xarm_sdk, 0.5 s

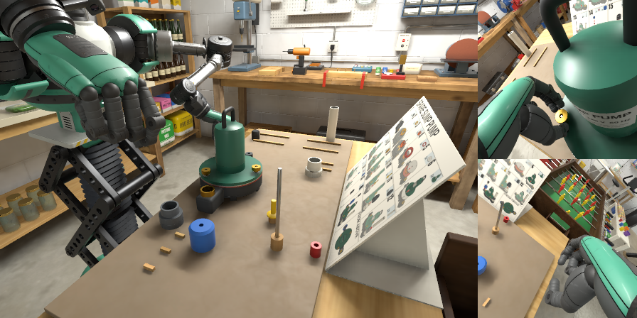R 535 -360 1124, 0 1 -100, 100 7 0, 14, tips 18 26 107, 17 68 108, 7 43 74, -10 41 66, -22 39 60. L 436 117 911, 16 -6 -99, -72 -69 -8, 25, tips 14 -25 124, 23 -66 125, 6 -65 126, -10 -40 66, -21 -39 59. Base. Camera 793 -582 1254, -38 82 -43, 91 41 -3
right.set_servo_cartesian([535.3, -360.0, 1123.6, -179.9, -0.4, 94.1])
right.set_gripper_position(124)
right.move_thumb(17.6, 26.4, 106.6)
right.move_index(17.5, 67.7, 107.9)
right.move_middle(6.5, 43.3, 74.5)
right.move_ring(-10.0, 40.6, 65.9)
right.move_little(-21.7, 38.7, 59.7)
left.set_servo_cartesian([435.8, 116.5, 911.3, -175.4, -8.8, -47.1])
left.set_gripper_position(223)
left.move_thumb(14.3, -25.3, 124.2)
left.move_index(23.5, -66.0, 125.3)
left.move_middle(6.3, -65.2, 125.5)
left.move_ring(-9.6, -40.3, 65.9)
left.move_little(-21.3, -39.0, 59.2)
base.move(0.0, 0.0, 0.0)

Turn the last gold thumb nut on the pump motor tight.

right.set_servo_cartesian([535.3, -359.5, 1124.3, -179.9, -0.4, 94.1])
right.set_gripper_position(127)
right.move_thumb(17.6, 26.5, 106.6)
right.move_index(17.6, 67.5, 107.9)
right.move_middle(6.5, 43.3, 73.7)
right.move_ring(-10.0, 40.4, 65.5)
right.move_little(-21.5, 38.6, 59.7)
left.set_servo_cartesian([436.9, 116.6, 910.9, -174.9, -8.5, -52.7])
left.set_gripper_position(163)
left.move_thumb(14.6, -24.1, 124.0)
left.move_index(23.5, -57.1, 125.3)
left.move_middle(6.3, -58.2, 125.1)
left.move_ring(-9.7, -40.4, 65.9)
left.move_little(-21.1, -39.0, 59.3)
